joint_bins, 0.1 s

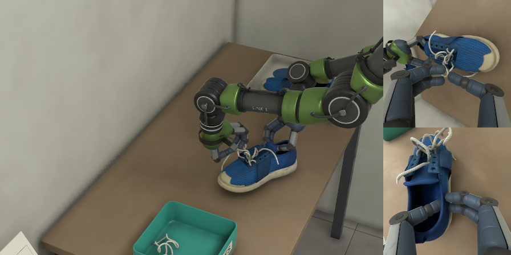R joints -11 8 57 56 -81 12, 487 16 55, 37 55 -75, 82 -57 -1, 1, tips 0 -11 128, 12 6 129, -12 8 131. L joints 1 20 62 3 -80 -122, 543 142 128, -30 -60 -75, 41 62 -66, 3, tips 0 10 127, 12 -10 129, -12 -11 129. Torso joints 822. Base. Camera 23 1438 1213, 37 -72 -59, -89 -45 -1

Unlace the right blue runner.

128 128 128 128 128 128 0 128 128 128 128 128 128 128 128 128 127 128 126 131 134 115 20 128 128 128 128 128 128 128 128 128 128 128 128 128
